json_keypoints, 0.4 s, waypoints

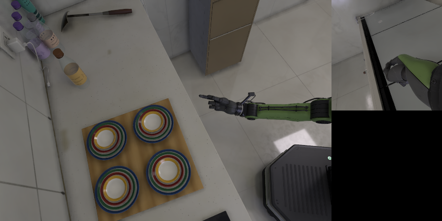R 625 -269 300, 63 33 70, 77 -42 -49, 0, tips 33 78 94, 28 106 124, 5 40 64, -10 38 58. Base. Camera 658 215 1254, 16 -40 -90, -99 -13 -11
{"arm": {"points": [549.1, -308.6, 215.6, 616.9, -265.1, 305.0, 632.2, -273.4, 295.2], "thumb": [33.2, 78.1, 94.4], "index": [28.1, 106.5, 123.9], "middle": [5.3, 40.2, 64.3], "ring": [-9.8, 38.1, 58.2]}, "base": [0.0, 0.0, 0.000]}

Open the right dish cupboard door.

{"arm": {"points": [577.3, -268.9, 227.3, 635.3, -238.6, 328.4, 651.8, -244.3, 318.7], "thumb": [32.5, 78.2, 95.0], "index": [28.6, 109.9, 121.6], "middle": [5.3, 39.9, 64.3], "ring": [-9.9, 38.1, 58.1]}, "base": [-0.1, 0.0, 0.000]}
